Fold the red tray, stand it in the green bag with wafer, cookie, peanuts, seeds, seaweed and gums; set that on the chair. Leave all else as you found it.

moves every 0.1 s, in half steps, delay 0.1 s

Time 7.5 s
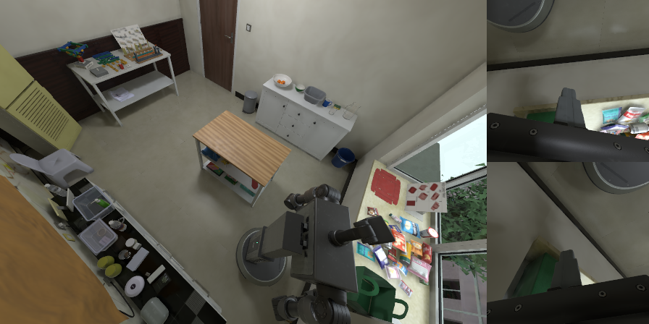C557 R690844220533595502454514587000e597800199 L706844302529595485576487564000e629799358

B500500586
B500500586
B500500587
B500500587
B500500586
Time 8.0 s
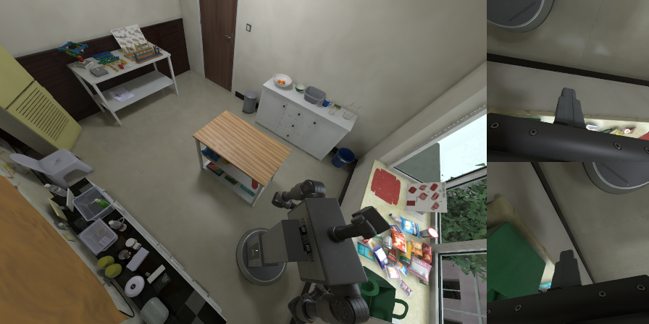C557 R704844247530595512428514569000e623800197 L693844329532595495552487584000e603799359

B500500586
B500500583
B500500583
B500500579
B500500575
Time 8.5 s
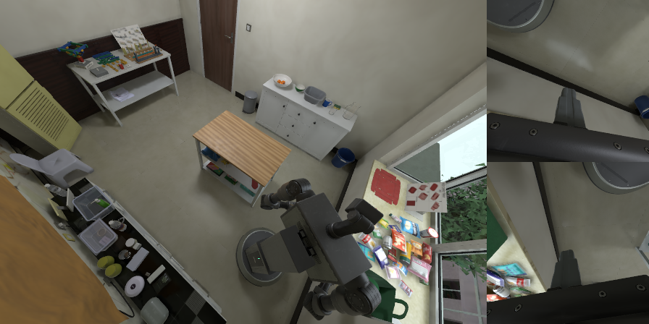C557 R709844272526595520412514546000e643800201 L676844349532595504527487595000e584799354

B500500571
R501500498 B500500567
B500500562
B500500558
B500500552
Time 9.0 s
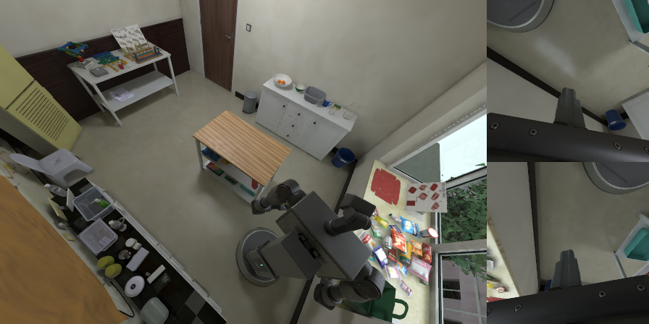C557 R707844298519595526403514521000e663800213 L655844363530595513501487599000e563799341

B500500546
L502500501 B500500541
B500500534
B500500527
R501500498 L501500498 B500500521
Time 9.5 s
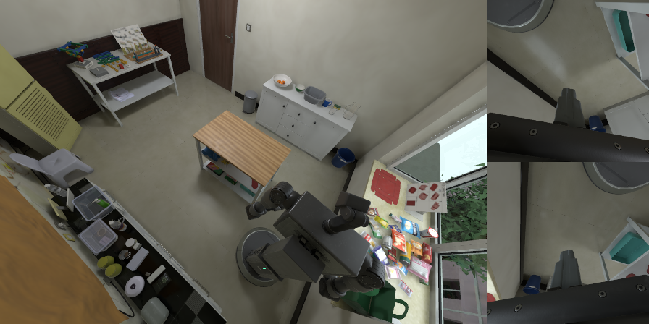C557 R704844310515595529401514507000e672800221 L642844368528595517487487598000e554799333

R501500498500502500500 B500500514
B500500507
L502498501 B501500502
B504500500
B508500500
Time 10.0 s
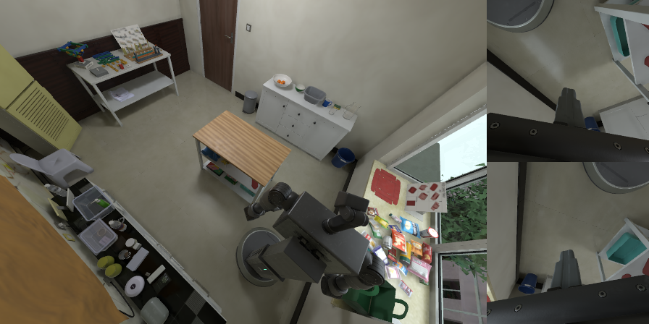C557 R703844313515594529401514506000e675800222 L641844369527595518484486598000e553799333

B512500500
B516500500
R502500501 B520500500
B524500500
B528500500
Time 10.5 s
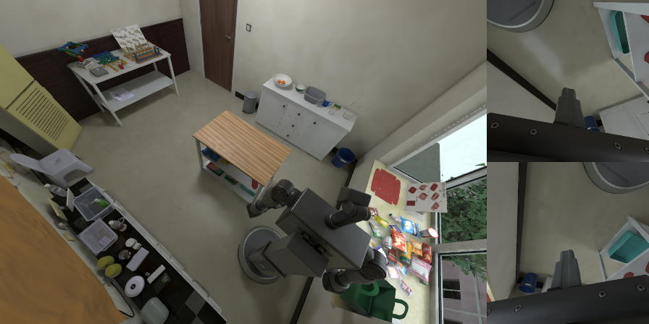C557 R709844320515594529401514505000e681800229 L647844375527595518484486598000e559799339

B532500500
B535500500
B539500500
B543500500
B547500500
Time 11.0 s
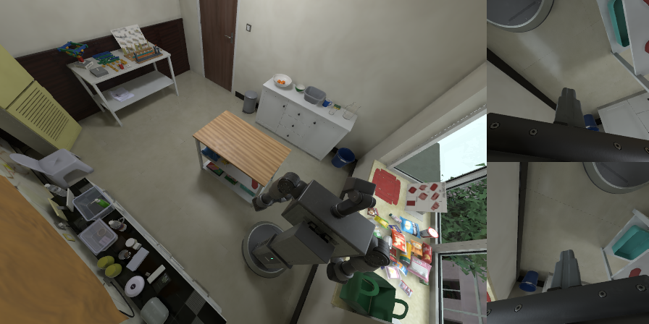C557 R720844332515594529401514505000e690800240 L658844388527595518484486598000e569799350

B549500500
B552500501
B555500501
B558500500
B561500500
